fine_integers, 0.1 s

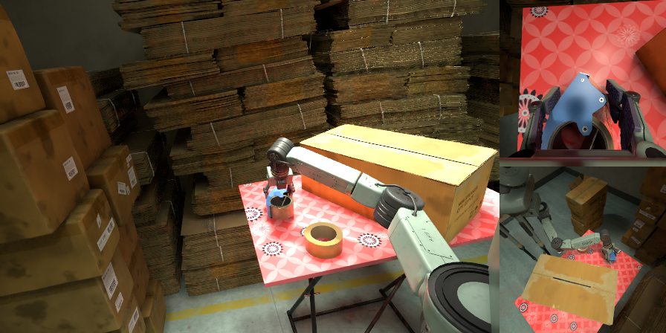R 804 -431 49, 32 -34 -88, -75 -66 -1, 76. Camera 296 353 586, 57 -71 -40, -80 -58 -11
80381,-43069,4915,26235,-11858,6560,7614

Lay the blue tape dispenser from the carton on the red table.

80280,-43079,4817,26250,-11872,6551,6693
